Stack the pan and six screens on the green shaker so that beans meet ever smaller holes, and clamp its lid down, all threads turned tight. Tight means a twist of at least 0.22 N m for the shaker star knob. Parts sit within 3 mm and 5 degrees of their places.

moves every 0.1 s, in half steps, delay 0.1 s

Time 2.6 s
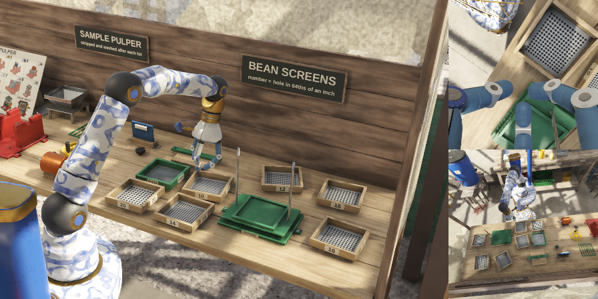C528 R482719620490597478522524594022t500478645i515509644m485509644e436640576

R368600629489432494500
R379584599493444495500i501501500
R399568572495456496500
R426550546497468497500
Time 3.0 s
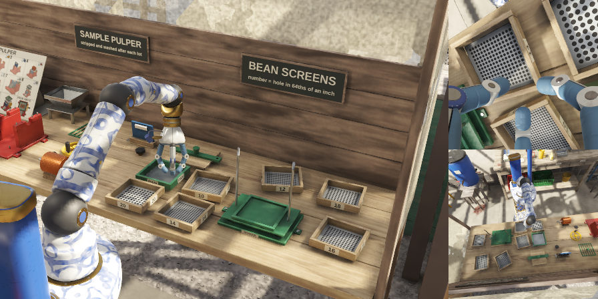C528 R457739645506594468479533592034t500475646i522512647m478512647e425654593

R455528524498482499500
R484510509500492500500
hold
hold
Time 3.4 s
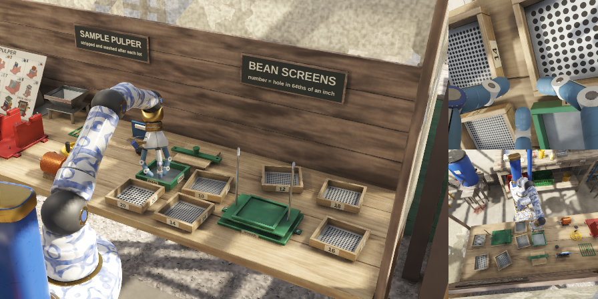C528 R449744650511594467469535588034t500475646i522513646m478512647e422657596

hold
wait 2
B503501500
B509504500
B517507500
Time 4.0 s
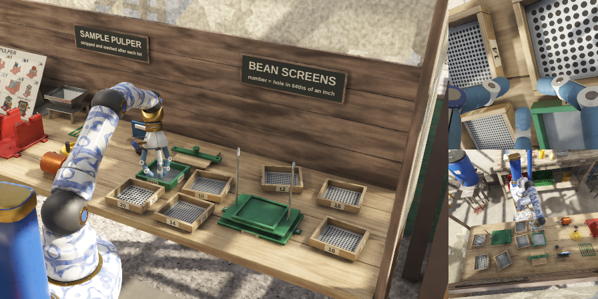C528 R449744650511594468469534589034t500475646i522513646m478512647e422657596

B523510500
B529512500
B534514500
B538516500
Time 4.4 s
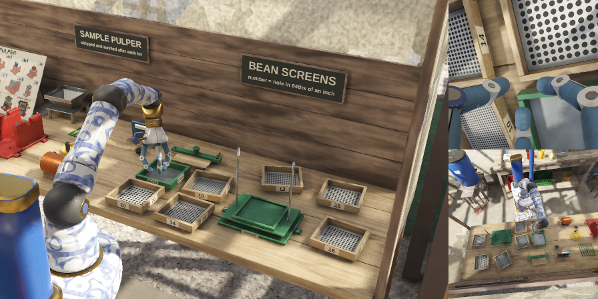C528 R447744661511594468469534589034t500475646i522513646m478512647e420657609

B540517499
B542517499
B542517500
R500500500 B541517500
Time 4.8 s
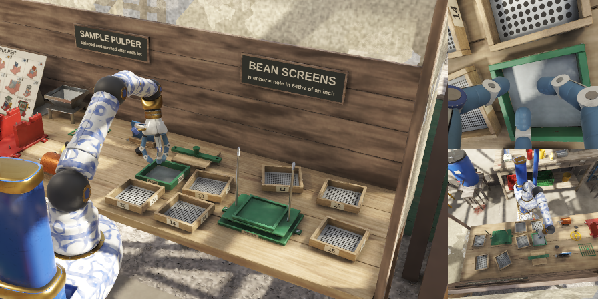C528 R445744679511594468469534589034t500475646i522513646m478512647e418657628

B540517500
B537516500
B532514500
B527511500
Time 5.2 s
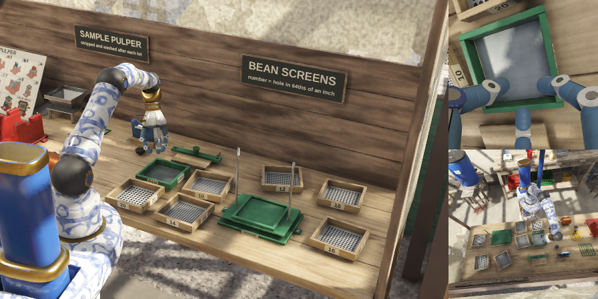C528 R442744697511594468469534589034t500475646i522513646m478512647e416657644

B521508500
B515506500
B508504500
hold
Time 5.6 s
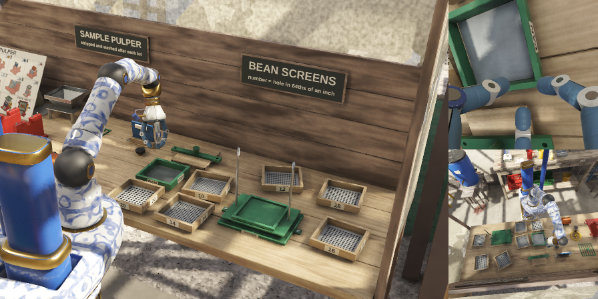C528 R441744706511594467469534589034t500475646i522513646m478512647e415657652

hold
hold
hold
hold
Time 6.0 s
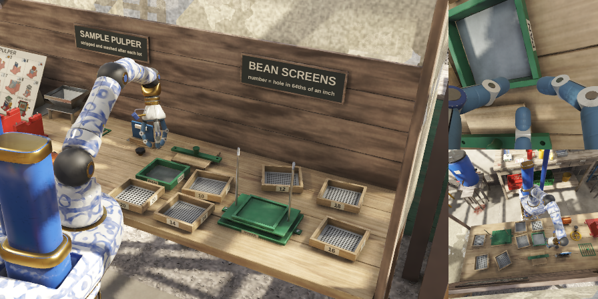C528 R441744706511594468469534589034t500475646i522513646m478512647e415657652

R500502500m501500500
R500522500t500502499i498499499m503498499
R503544499t500506498i493496497m508496497
R503554499500498500500t500501500i498499500m502499499
R502552501t500504499i494497498m506497498
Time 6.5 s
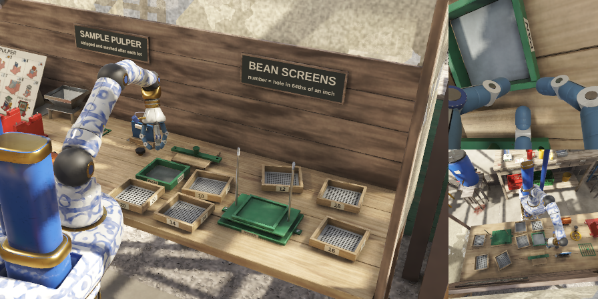C528 R441750705511594467469534589026t500478645i518511645m482510645e415660653

R500546500t500498502i503501502m497502502
R502538501t500500501i501500501m499500501
R502524501t500502501i499499502m500500502
R500510500t500503499i497498499m504498499
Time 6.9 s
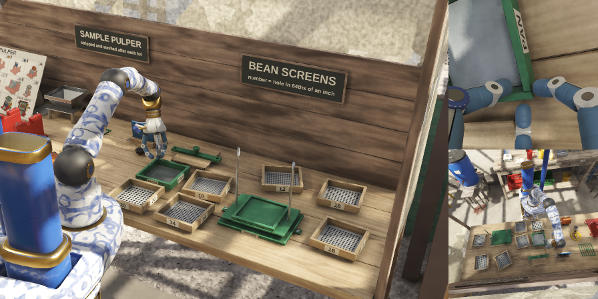C528 R442759705511594467468534588027t500478647i519510646m482510646e416664655

R498506499t500502500i499500500m501500500
R499510502t500502499i497498499m503498499
R499512502t500506498i492496497m507496497
R499512502t500501500i499500500m501499500
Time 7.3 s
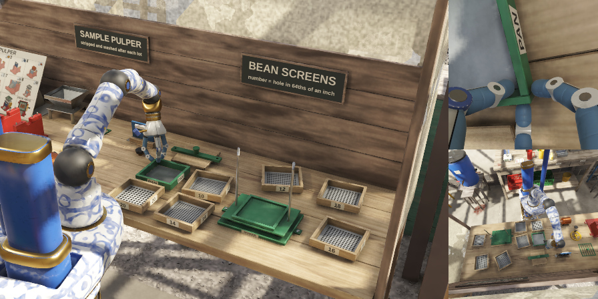C528 R442761706511594468468534588020t500481646i516509646m485509646e416665656

R500508500t500504499i495497498m505497498
Rt500497502i504502502m496502502
Rt500498501m496502502
Rt500499500i501501501m498501501
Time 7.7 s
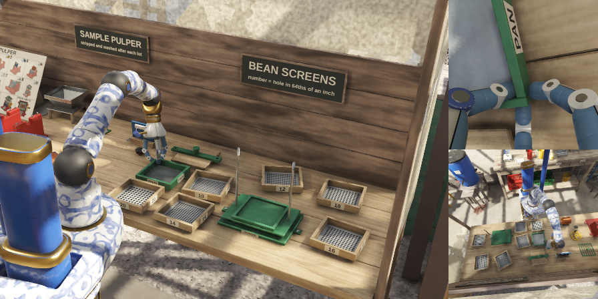C528 R442762706511594468468534588016t500483646i514508645m487508645e416666656

Rt500506498i493496497m507496497
Rt500510495i487493493m514492493
Rt500503501i498499501m503499501
Rt500499500i499499500m501500500
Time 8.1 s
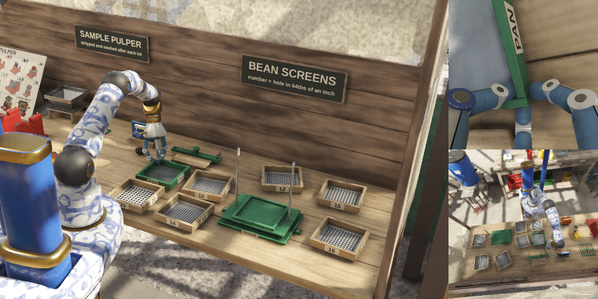C528 R442763706511594468468534588011t500486645i512507645m488507645e416666656

Rt500504498i494496497m506496497
Rt500509495i487493492m512493492
Rt500510495
R500498500t500510496i488493493m512493493
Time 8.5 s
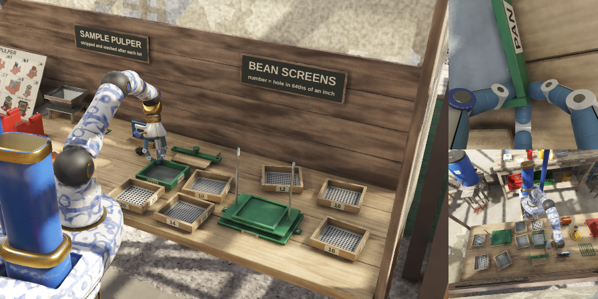C528 R442763706511594468468534588011t500486645i511506645m489506645e416666656

R500490500
R500482500498500499500
R500476500492500497500
R499474502487500495500
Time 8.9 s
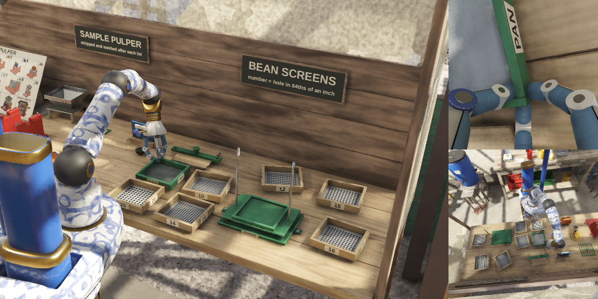C528 R442760706512593466468536588011t500485646i511506645m489507645e415666656

R499472504483500494500
R499470502481500493500
R500470500479500493500
R499472502481500493500t500512493i489493494m510493494
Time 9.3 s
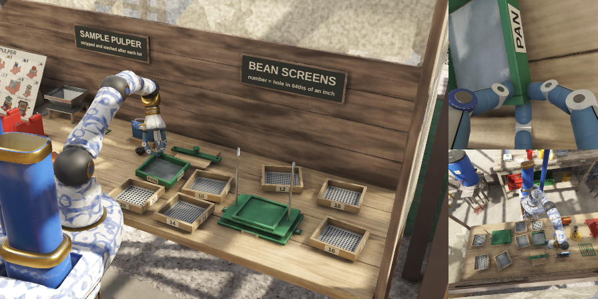C528 R442754706516588455470548583011t500484647i511506645m489507645e414673659

R497482501487500495500
hold
R501498498
hold
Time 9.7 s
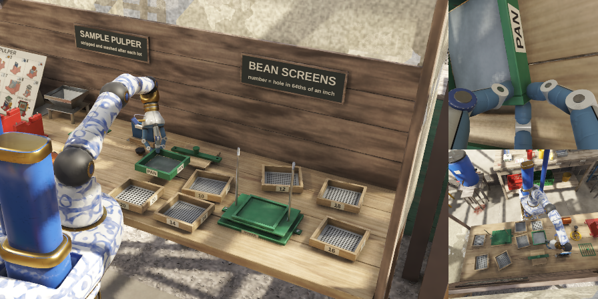C528 R441751706518585451471552580011t500484646i511506645m489506645e413677660

R503494497t500515492i487492492m512491492
R516476486t500519489i482489488m518488488
R532454476t500520488i481488487
R546432466m519488487
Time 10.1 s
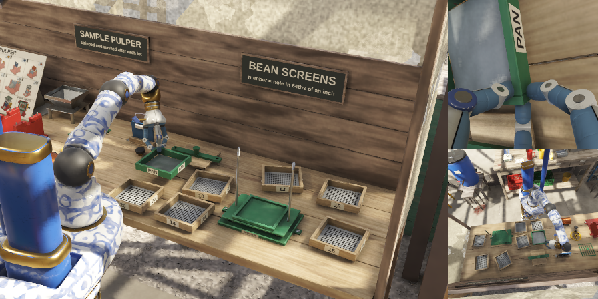C528 R445747704518585451471552580011t500485646i511506645m489506645e414672658

R554420458
R559414455t500519489
R559414455m519487487
R559416455
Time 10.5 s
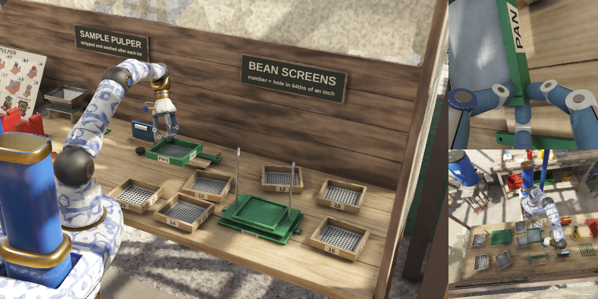C528 R456730695517585451471552580010t500485646i511506645m489506645e418658651

R561416456
R561416456
R562418452496502499500
R566422447
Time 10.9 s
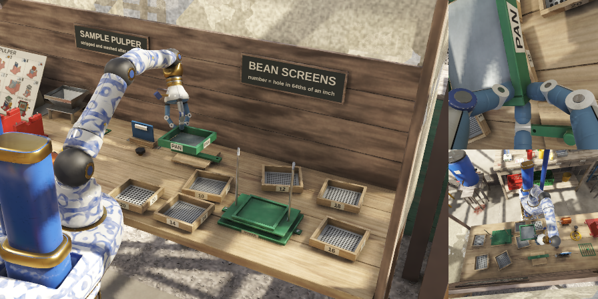C528 R469713685517585450472553580010t500485646i511506645m489506645e423649644

R567430443
R569440440
R572448435i482487488m518487487
R576458430
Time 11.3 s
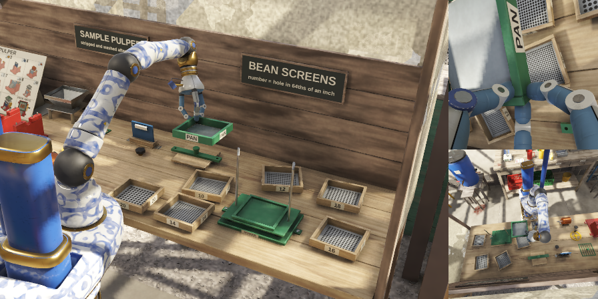C528 R484700673517585450472553580010t500485646i511506645m489506645e428643636

R578468426
R579478422498502499500
R577486422
R577492422
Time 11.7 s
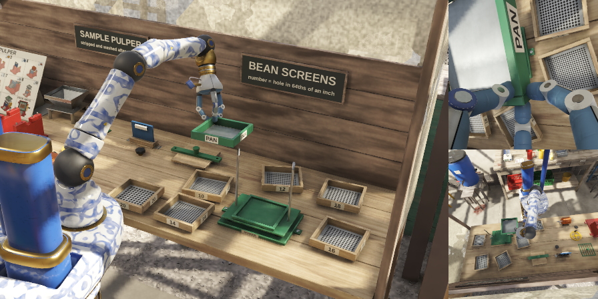C528 R500695657516585450473553580010t500485646i511506645m489506645e434640629

R576496419
R579498418
R577500422
R569510432
